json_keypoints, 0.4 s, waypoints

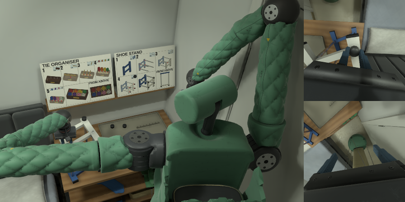R 444 -15 581, 0 0 -100, 0 -100 0, 110. L 441 632 303, 0 -1 -100, -17 99 -1, 29. Base. Camera -689 285 1579, 77 -7 -64, -3 -100 7
{"right": {"points": [444.3, -14.5, 700.8, 444.0, 50.4, 580.7, 444.0, -79.6, 580.9]}, "left": {"points": [441.1, 633.1, 422.7, 437.3, 656.4, 302.5, 445.4, 608.4, 302.8]}, "base": [0.0, 0.0, 0.000]}

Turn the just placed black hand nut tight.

{"right": {"points": [443.7, -14.7, 700.8, 443.5, 50.1, 580.7, 443.5, -79.9, 580.9]}, "left": {"points": [441.1, 633.0, 423.5, 437.6, 661.8, 303.4, 444.6, 602.5, 303.7]}, "base": [-0.5, 0.0, 0.000]}
